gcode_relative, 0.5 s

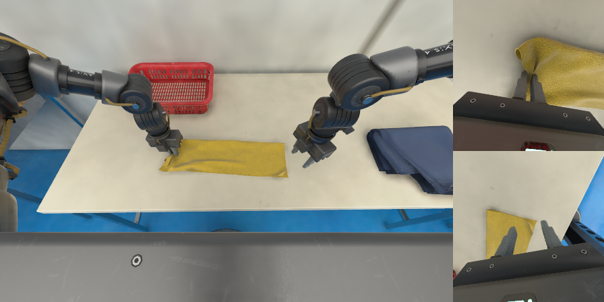R 405 -249 902, 0 0 -100, -91 -42 0, 50. L 476 210 814, -1 -8 -100, -8 -99 8, 9. Base. Head 0 58. Camera 119 0 1399, 53 0 -85, 0 -100 0

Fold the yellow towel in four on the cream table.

T2 G91 G1 X-0.9 Y-3.3 Z12.5 A-0.2 B-0.1 C0.1 S5.5
